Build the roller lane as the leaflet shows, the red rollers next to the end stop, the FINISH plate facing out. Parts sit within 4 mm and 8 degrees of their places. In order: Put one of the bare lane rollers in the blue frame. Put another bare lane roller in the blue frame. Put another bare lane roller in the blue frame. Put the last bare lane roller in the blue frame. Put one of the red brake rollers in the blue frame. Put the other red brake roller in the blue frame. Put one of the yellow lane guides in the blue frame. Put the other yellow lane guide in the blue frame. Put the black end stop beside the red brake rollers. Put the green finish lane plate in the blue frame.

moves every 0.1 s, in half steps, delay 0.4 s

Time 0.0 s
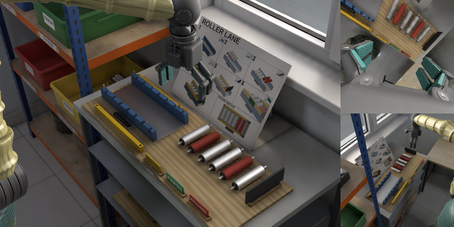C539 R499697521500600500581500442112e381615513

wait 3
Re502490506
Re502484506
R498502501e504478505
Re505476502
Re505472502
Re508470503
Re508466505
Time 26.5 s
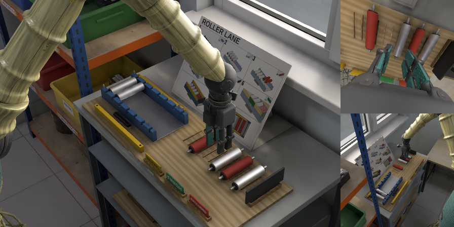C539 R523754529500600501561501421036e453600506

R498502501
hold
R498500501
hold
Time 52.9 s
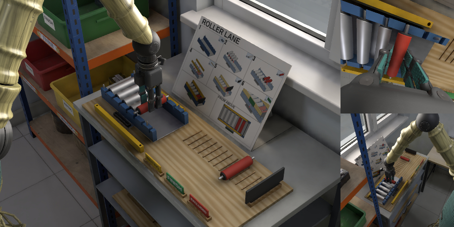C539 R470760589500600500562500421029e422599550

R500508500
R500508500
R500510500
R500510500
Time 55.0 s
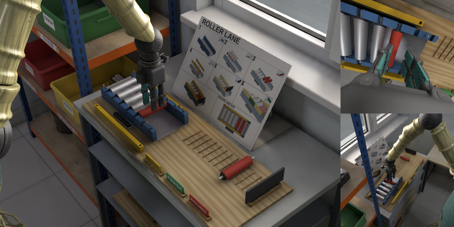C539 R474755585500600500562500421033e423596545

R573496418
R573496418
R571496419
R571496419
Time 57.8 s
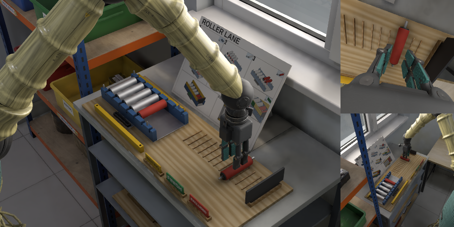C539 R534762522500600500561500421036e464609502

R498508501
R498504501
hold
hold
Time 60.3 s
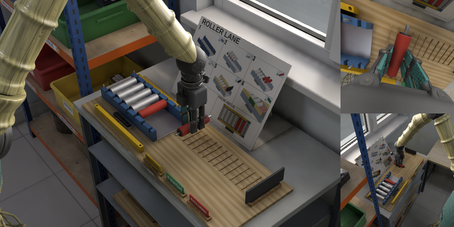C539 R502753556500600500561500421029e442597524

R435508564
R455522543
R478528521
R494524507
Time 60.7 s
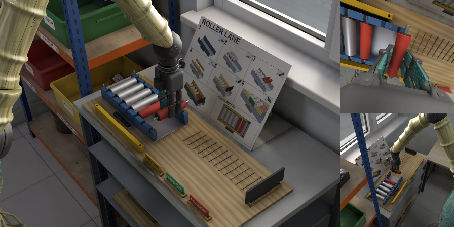C539 R485751572500600500562500421029e430594534

R498516501
R500508500
R500504500
R500502500
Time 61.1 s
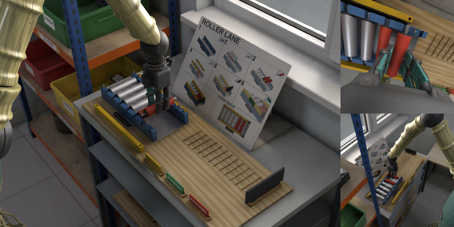C539 R477756580500600500562500421029e425596542

hold
hold
hold
R500502500
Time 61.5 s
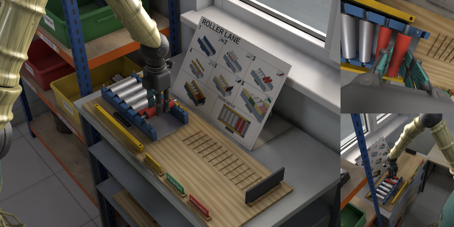C539 R477758581500600500562500421029e427597543

R500504500
R500508500
R499508498
R497508499
R498508501
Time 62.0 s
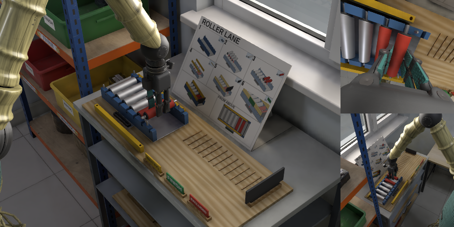C539 R477758581500600500562500421029e427598543

R500510500
R500510500
R500510500
R500508500
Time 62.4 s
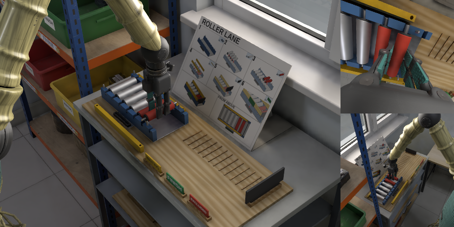C539 R476760580500600500562500421029e428599544

R498508501
R498510501
R499510498
R500510500
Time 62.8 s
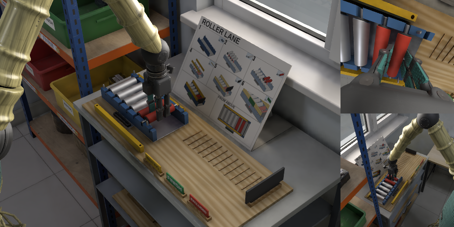C539 R477763580500600500562500421029e429600545

R500506500
hold
hold
R500502500500500500510
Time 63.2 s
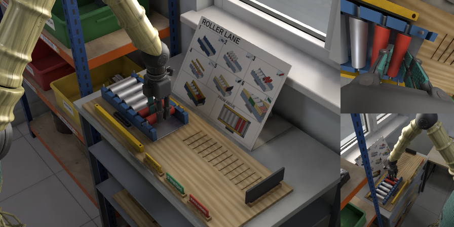C539 R477765580500600500562500421029e431601546

R500500500500500500504
R498498501
R498494501
R498484501
R500476500
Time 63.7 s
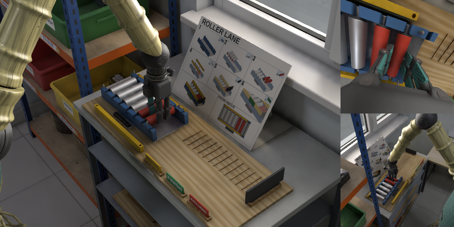C539 R477765580500600500562500421030e431602546

R500464506499496498500
R498458516499490498500
R497458536500468500500
R498466550500444500473e501494487
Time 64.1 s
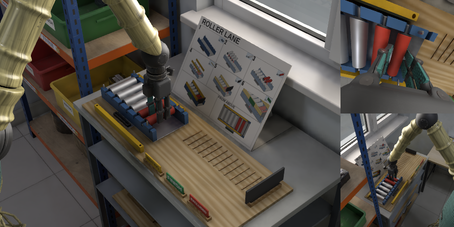C539 R477764581500600500562500421033e430601546

R499480558500430500500e515502490
R498488561500426500500e527510492
R496492562500426500500e534514493
R498496561500428500500e536518494
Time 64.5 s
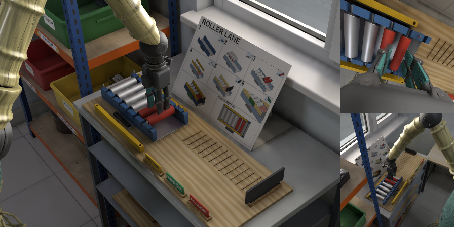C539 R476757583500600500566500425033e426597543

R498498561501428502500e539522495
R498500561501428502500e542526497
R496504562502428499500e544528498
R498508561502430499500e544532502
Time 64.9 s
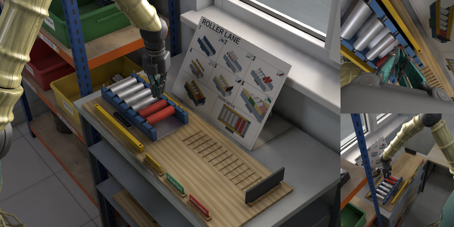C539 R476752597500600500597500475003e430598541

R498518555502440499500
R499526546502452499500
R498526527500472500500
R498522511501490502500
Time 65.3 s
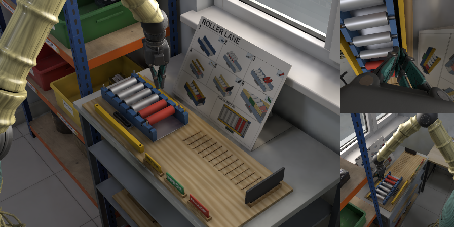C539 R476752609500600499598500522003e439604541

R499514503
R500508500502500499500
R499504498
R498502501
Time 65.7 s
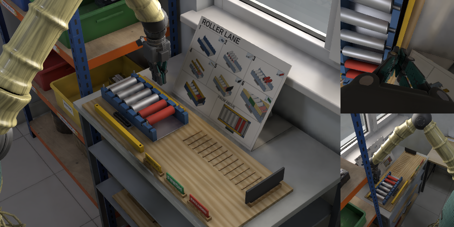C539 R476757620500600499580500561003e446611544

R500502500
hold
hold
hold
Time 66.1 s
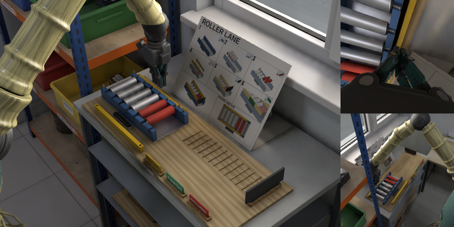C539 R475760620500600500579500561003e447613545

hold
R500504500
R499508498
R499510498
R500510500
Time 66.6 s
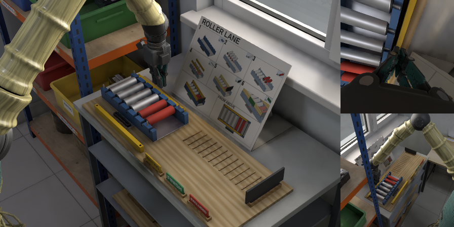C539 R475760620500600500579500561003e447613545

R498510501
R498510501
R500510500
R500510500
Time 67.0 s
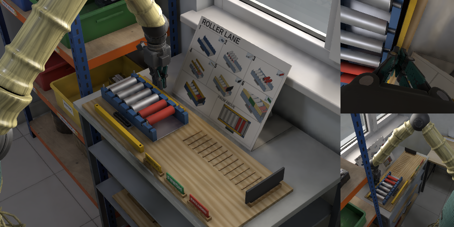C539 R476761620500600500579500561003e447613546

R500510500
R500510500
R498510501
R498510501
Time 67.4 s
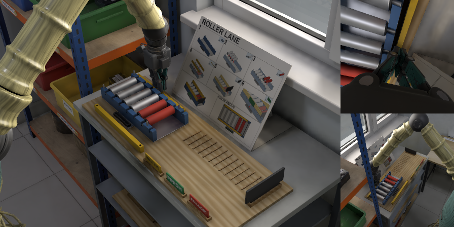C539 R475764620500600500579500561003e448615547

R500510500
R500510500
hold
R500500500
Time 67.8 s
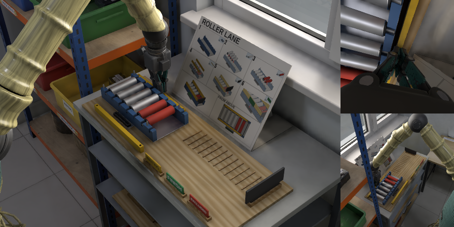C539 R475766620500600500579500561003e448616548

hold
hold
hold
hold
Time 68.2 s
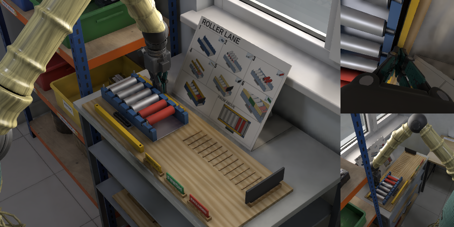C539 R475767620500600500579500561002e448617549

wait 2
R500504500
R504504499
R507504497
R513504495
R515504494
R516504496
R516504496
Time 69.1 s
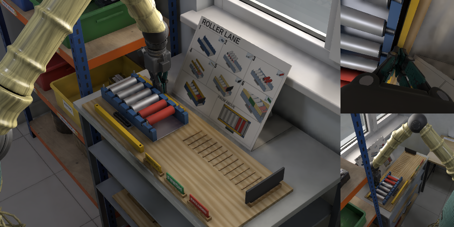C539 R476767620500600500579500561002e449617549

R514504497
R511504496
R506500498
R502498499
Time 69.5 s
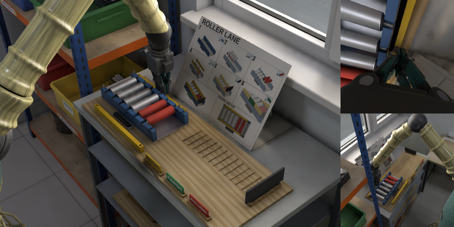C539 R478767619500600500579500561003e450617548

R500492500
R500486500500500500519
R497484499
R496488500
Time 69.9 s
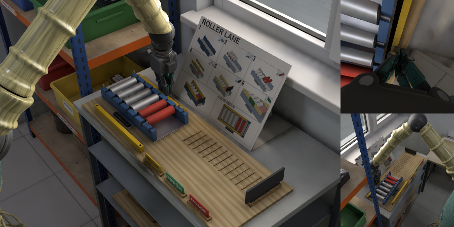C539 R481767618500600500579500561003e451618547

R497492499
hold
R500498500
hold
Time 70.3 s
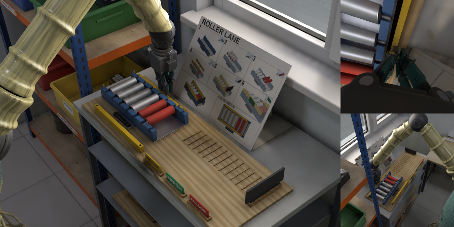C539 R481765618500600500579500561014e451617545

hold
hold
R486500514
R474500532
R458498553
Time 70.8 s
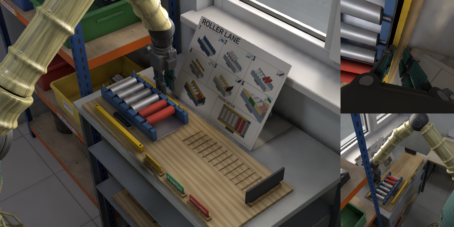C539 R481764618500600500579500561022e451616545

R447498568
R439498575
R437500576
R437500574
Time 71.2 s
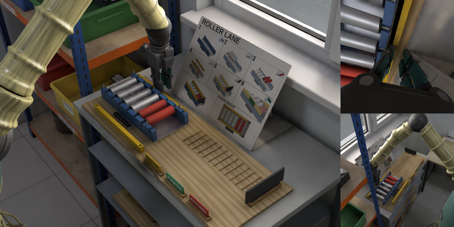C539 R478764621500600500579500561022e449616547

R440500571
R448500559500498500500
R461502543
R474502527
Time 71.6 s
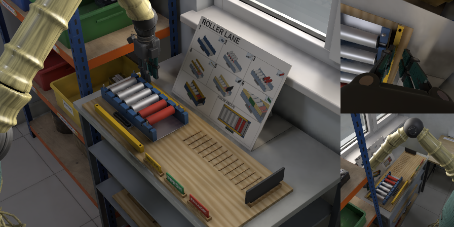C539 R464764639500600500579500561022e441619559

R485500517
R491500510
R494500507
R497500503
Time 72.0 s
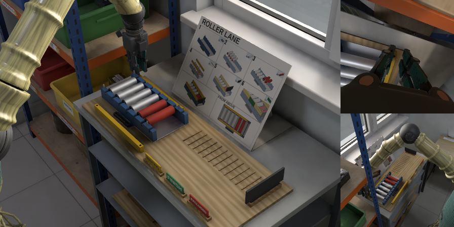C539 R454764650500600499579500562022e434622568

hold
R500498500
hold
hold
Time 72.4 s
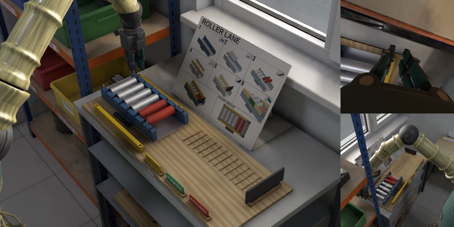C539 R452764653500600499579500562022e433622569

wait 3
R500500500
hold
hold
R494502496
R491504493
R492504495
R495508498
R497514499
R499520498
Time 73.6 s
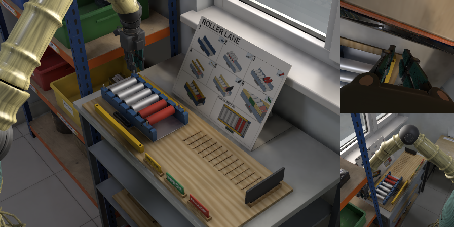C539 R452765652500600500579500562022e432622569

R500522500
R501520502
R504512505
R507506506
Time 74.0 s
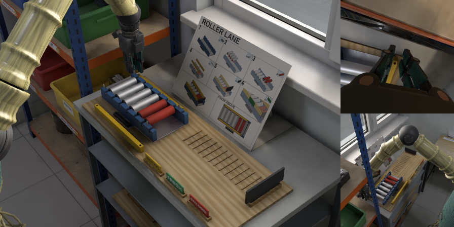C539 R451767652500600500579500562022e432623570

R508502505
R509500507
R508500505
R506500504
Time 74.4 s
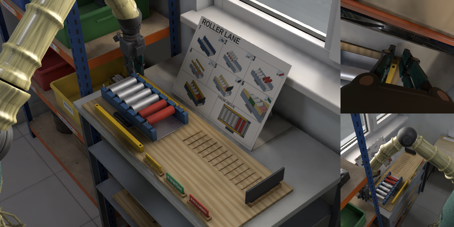C539 R452771652500600500579500562022e433626572

R506500498
R508500493
R512500482
R518500476
